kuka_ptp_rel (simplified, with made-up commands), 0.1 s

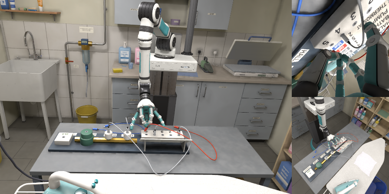R joints 27 53 132 -31 -55 7, 532 -117 100, 77 9 -63, 64 -9 76, 1, tips 0 -7 143, 90 -29 145, 7 5 145, -7 7 146, -89 -29 145. Torso joints 892. Base. Camera 1527 -186 706, -91 5 -40, 3 100 6

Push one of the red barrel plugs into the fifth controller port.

PTP_REL {A1 1.00, A2 1.11, A3 -0.70, A4 -2.27, A5 -1.70, A6 1.73}
GRIP(0.0)
